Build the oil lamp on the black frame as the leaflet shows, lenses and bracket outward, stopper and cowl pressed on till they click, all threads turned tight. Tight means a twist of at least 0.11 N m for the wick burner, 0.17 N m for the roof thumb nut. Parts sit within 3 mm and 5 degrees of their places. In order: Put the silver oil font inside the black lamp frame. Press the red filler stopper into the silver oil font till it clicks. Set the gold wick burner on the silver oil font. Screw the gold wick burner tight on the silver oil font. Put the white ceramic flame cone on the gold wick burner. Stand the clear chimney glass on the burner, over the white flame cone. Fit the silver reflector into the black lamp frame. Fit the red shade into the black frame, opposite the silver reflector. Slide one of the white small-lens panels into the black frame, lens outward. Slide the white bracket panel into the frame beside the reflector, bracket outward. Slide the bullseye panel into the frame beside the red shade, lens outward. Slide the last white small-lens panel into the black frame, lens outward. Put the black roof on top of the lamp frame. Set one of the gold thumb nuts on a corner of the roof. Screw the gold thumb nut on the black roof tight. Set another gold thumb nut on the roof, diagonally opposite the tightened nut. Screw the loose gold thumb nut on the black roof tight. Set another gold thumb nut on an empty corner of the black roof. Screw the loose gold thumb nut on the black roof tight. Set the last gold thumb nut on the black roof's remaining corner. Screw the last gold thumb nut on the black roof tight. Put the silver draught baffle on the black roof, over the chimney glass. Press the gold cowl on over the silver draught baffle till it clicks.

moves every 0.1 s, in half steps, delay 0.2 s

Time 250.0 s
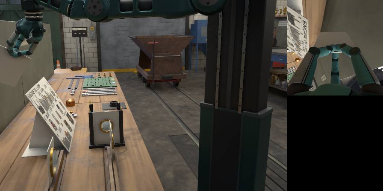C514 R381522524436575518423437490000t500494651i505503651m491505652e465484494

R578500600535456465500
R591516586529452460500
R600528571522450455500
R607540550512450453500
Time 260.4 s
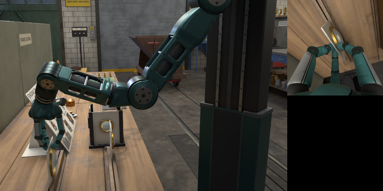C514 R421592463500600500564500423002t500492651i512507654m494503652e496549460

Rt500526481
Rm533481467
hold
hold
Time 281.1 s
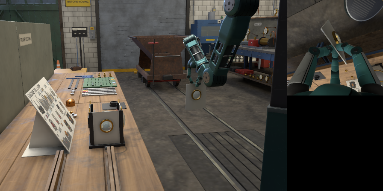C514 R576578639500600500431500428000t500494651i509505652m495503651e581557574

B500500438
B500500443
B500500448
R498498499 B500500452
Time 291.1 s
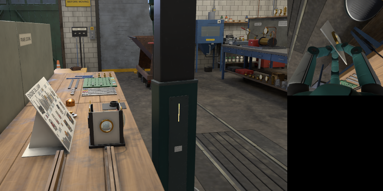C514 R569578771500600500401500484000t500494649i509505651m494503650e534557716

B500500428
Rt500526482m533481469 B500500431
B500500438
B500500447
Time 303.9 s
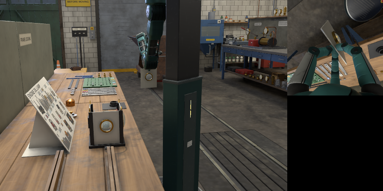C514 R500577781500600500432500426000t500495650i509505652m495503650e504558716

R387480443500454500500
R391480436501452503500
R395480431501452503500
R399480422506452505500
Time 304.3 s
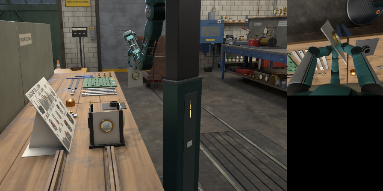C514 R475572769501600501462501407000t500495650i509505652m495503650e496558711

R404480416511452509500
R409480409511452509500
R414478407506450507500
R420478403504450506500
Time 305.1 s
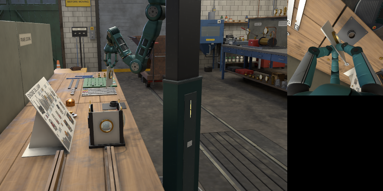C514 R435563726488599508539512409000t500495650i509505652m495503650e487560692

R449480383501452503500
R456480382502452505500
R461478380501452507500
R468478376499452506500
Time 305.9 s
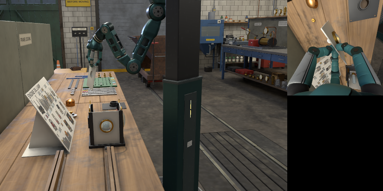C514 R418555672480598501589518458000t500495650i509505652m495503650e480557674

R503480375500456500500
R510480375501458498500
R517482374502458496500
R525482375502458495500
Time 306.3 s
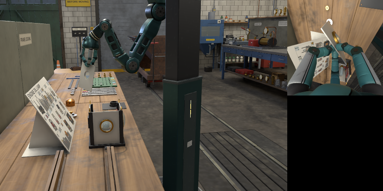C514 R419551645482598496598517489000t500495650i509505652m495503650e477553662

R530482378502460495500
R538482381502460495500
R546482382502460495500
R554482384502460495500
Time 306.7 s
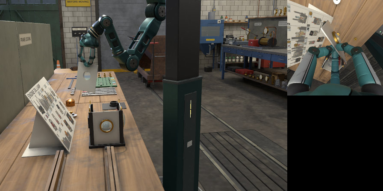C514 R427547617488599494597513521000t500495650i509505652m495503650e478548648

R559482386505462494500
R566484391508464492500
R570488397509464491500
R562502416509468491500
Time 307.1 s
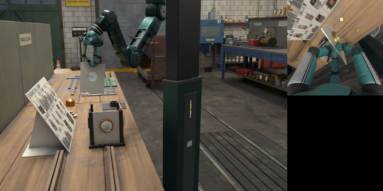C514 R438544595494600496589507545000t500495650i509505652m495503650e482541634

R549516439509476491500
R527514468504488495500
R508504492
hold
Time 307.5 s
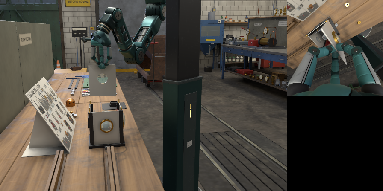C514 R451546579500600503577498563000t500495650i509505652m495503650e486537627

hold
hold
hold
hold
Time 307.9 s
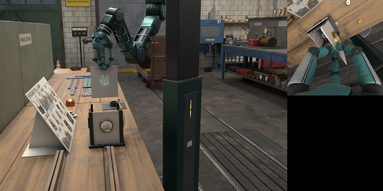C514 R451546579500600503577498563000t500495650i509505652m495503650e486537627

hold
R501498503
hold
hold
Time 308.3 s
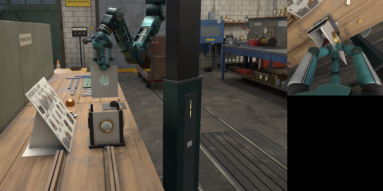C514 R451546579500600502577498563000t500495650i509505652m495503650e486537627

hold
R503504499500500504500
R503510497499500506500
R505518498499500506500
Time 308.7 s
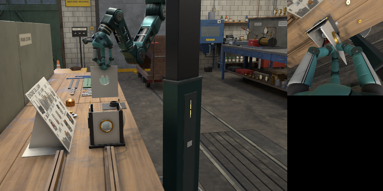C514 R452547579498600502577500563000t500495650i509505652m495503650e487538627

R506524501499500506500
R502522501
R500518500
R498510499
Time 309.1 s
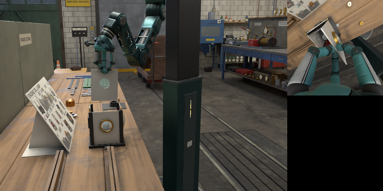C514 R452551579495600502577503563000t500495650i509505652m495503650e490541630

R502504501
R505500502
R506500501
R497508501501500494500
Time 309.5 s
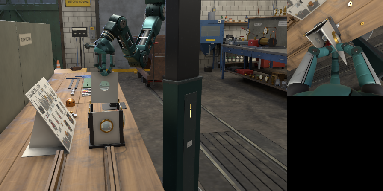C514 R453553579495600502577503563000t500495650i509505652m495503650e490542630

R487514499502500490500
R487508499
R496502500499500497500
hold
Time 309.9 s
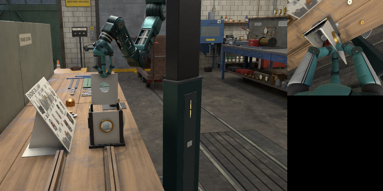C514 R451555578500600503577498563000t500495650i509505652m495503650e488542631

R502498501500500500500
hold
R500502500
R500530500
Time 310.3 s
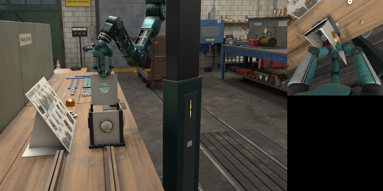C514 R451555578500600503577498563000t500495650i509505652m495503650e488542631

R499560502
R499574502
R500574500
R500572500
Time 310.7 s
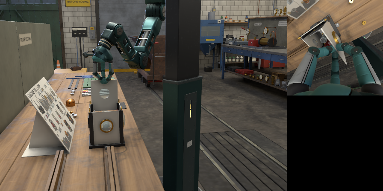C514 R451566578500600503577498563000t500495650i509505652m495503650e491546635

R500574500
R499574502500500500500
R499568502
R499550502
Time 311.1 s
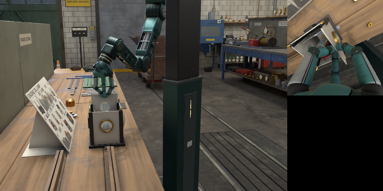C514 R451585578500600503577498563000t500495650i509505652m495503650e494551641

R502528501
R502512501
hold
hold
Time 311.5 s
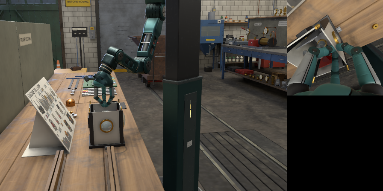C514 R451590578500600503577498563000t500495650i509505652m495503650e495552643

Rt500523484i468482472m530483473
R499498502t500510493i481489486m516491487
Rt500494501i499499498m498501499
Rt500489503i506503501m491505502
Rt500489503i506504501m491505502
R500498500t500491502i506503501m491505502
R500492500t500497500i503502500m496503501
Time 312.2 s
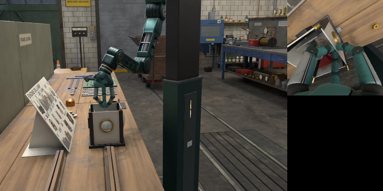C514 R451590579500600503577498563013t500485652i513508652m488507652e495552643

R501462503t500494500i505503500m494504500
R500436511500504500500t500490500i509505500m491505500
R500448539500514500500t500485500i513508500m487508500
R500476570500526500500t500485500i514508500m486508500
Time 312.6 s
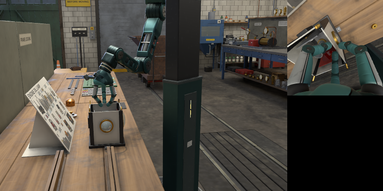C514 R451585579500600503578498563025t500479653i518510652m482510652e494551642

R499504600500538500500
R498520622500546500500
R501528632500552500500
R500528629502556501500
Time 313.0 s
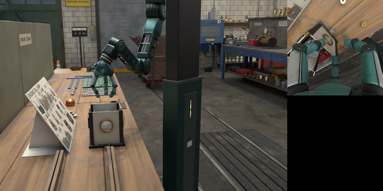C514 R450581596500600502590499544058t500462653i532519653m468519652e497558653

R500530629502558501500
R499530631502560501500
R499530631502564501500
R499530631502568501500
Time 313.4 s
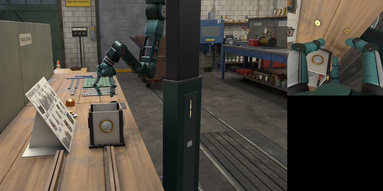C514 R449587624500600501600500503060t500462653i533519653m467519652e505564669

R499528631502572501500
R499528631502574501500
R499530631503578499500
R499530631503580499500
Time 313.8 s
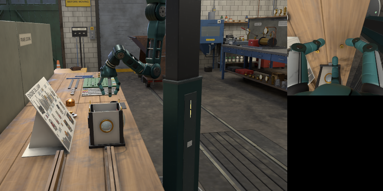C514 R448594657500600500584500446060t500462653i533519652m467519652e512565680

R499528631502582501500
R499530631502584501500
R499530631503584499500
R498528628503580499500
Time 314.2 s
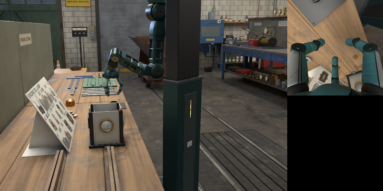C514 R448600685500600499537499407060t500462653i533519653m467519652e514566682

R499524616504570500500
R499520596504558500500
R499512556503534499500
R500506520
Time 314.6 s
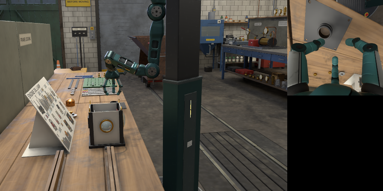C514 R447605707500600499490499400060t500462653i533519652m467519652e507565684

hold
hold
hold
hold
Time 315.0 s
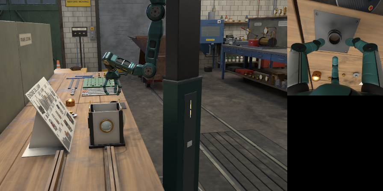C514 R447606712501600500481500402060t500462653i533519652m467519652e506565685

R497500501
R497500501
hold
hold
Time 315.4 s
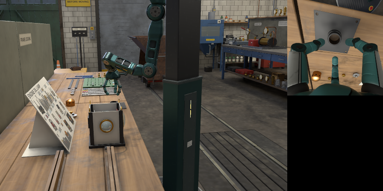C514 R447606712501600500481500402060t500462653i533519652m467519652e506565685

R501530503
R501560503499498502500
R501566503
R500554500
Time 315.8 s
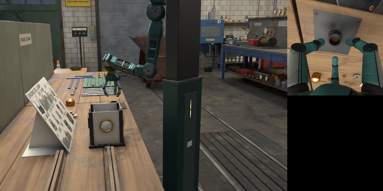C514 R447613712500600500481500402060t500462653i533519652m467519652e508565685

R500540500
R500526500502500501500
R500512500
hold
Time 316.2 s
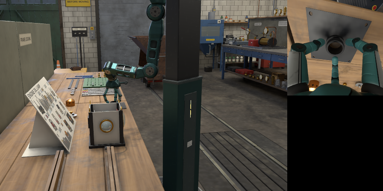C514 R447622713500600500481500402060t500462653i533519652m467519652e508565684

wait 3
Rt500505500i496497500m504498500
hold
Rt500505500i496497500m504498500
Rt500505500i496497500m504498500
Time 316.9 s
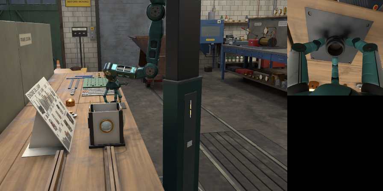C514 R447622713500600500481500402056t500464653i532518652m468518652e509565684

Rt500505500i496498500m504498500
Rt500503500i496497500m504498500
Rt500502499i498499499m501499499
Rt500514495i484491493m515491494
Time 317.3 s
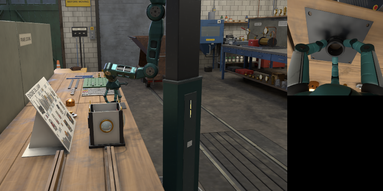C514 R447622713500600500481500402044t500470652i527515652m473515652e509565684

Rt500526488i470483483m529483484
Rt500533483i462478474m538478475
Ri462478475m536479476
Rt500531484
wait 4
R502496501
hold
hold
hold
R490470478500492500500
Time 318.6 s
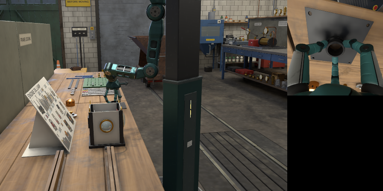C514 R447622713500600500481500402042t500471652i526515652m474515651e509565684

R480442452500480500500
R471434423500468500500
R466438399500458500500
R465440388498454499500
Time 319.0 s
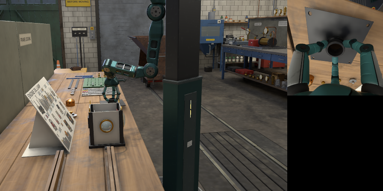C514 R442611700500600501499501400042t500471652i526515652m474515651e508565683

R470442386498454499500
R474444386499456502500
R476446382498456505500
R480448382495456511500
